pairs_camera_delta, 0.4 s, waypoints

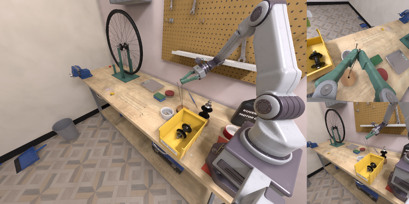R 178 -127 635, -84 47 27, -10 -62 78, 0. Camera 558, 0 -78 -62

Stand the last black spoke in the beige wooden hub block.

position x=+1 y=+8 z=+7
